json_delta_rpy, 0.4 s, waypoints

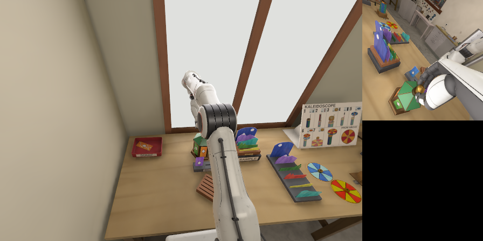R 649 -62 208, 0 1 -100, -93 -38 0, 23, tips 22 44 176, 34 90 177, 8 88 177, -15 61 79, -31 59 72. Base. Camera 27 146 818, 76 -9 -64, -12 -99 0

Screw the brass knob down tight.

{"arm": {"position": {"x": -0.8, "y": 1.0, "z": 0.6}, "rotation": {"roll": 0.0, "pitch": 0.1, "yaw": 11.7}, "grip": 0.24, "thumb": {"thumb_x": -0.8, "thumb_y": -6.1, "thumb_z": 0.0}, "index": {"index_x": -0.3, "index_y": 5.9, "index_z": 0.1}, "middle": {"middle_x": 0.3, "middle_y": 6.6, "middle_z": 0.0}, "ring": {"ring_x": -0.2, "ring_y": -0.8, "ring_z": 2.8}, "little": {"little_x": 0.8, "little_y": -1.0, "little_z": 2.5}}, "base": {"forward": -0.1, "left": 0.0, "turn_left": 0.0}}
